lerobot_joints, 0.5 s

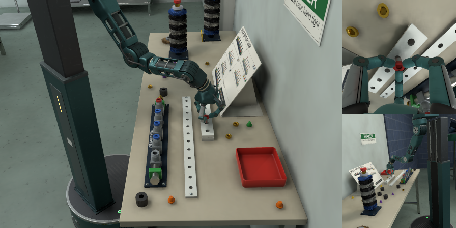R joints 76 30 68 27 -67 135, 248 -491 57, 0 0 -100, -81 58 0, 19, tips 0 -18 135, 15 9 135, -16 9 135. Torso joints 735. Base. Camera -594 -1270 895, 52 63 -58, 75 -66 -3
{"j1.pos": 76.2, "j2.pos": 29.5, "j3.pos": 67.8, "j4.pos": 27.0, "j5.pos": -67.1, "j6.pos": 135.4, "grip.pos": 13, "thumb_x.pos": 0.0, "thumb_y.pos": -17.9, "thumb_z.pos": 135.2, "index_x.pos": 15.1, "index_y.pos": 8.7, "index_z.pos": 135.4, "middle_x.pos": -15.8, "middle_y.pos": 9.1, "middle_z.pos": 135.2, "t1.pos": 734.7, "forward.pos": 0.0, "left.pos": 0.0, "turn_left.pos": 0.0}

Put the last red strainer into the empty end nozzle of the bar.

{"j1.pos": 89.6, "j2.pos": 30.9, "j3.pos": 77.0, "j4.pos": 31.6, "j5.pos": -82.9, "j6.pos": 129.0, "grip.pos": 3, "thumb_x.pos": 0.0, "thumb_y.pos": -14.2, "thumb_z.pos": 132.9, "index_x.pos": 7.9, "index_y.pos": 4.2, "index_z.pos": 130.4, "middle_x.pos": -8.6, "middle_y.pos": 4.6, "middle_z.pos": 130.3, "t1.pos": 734.7, "forward.pos": -0.2, "left.pos": 0.0, "turn_left.pos": 0.0}
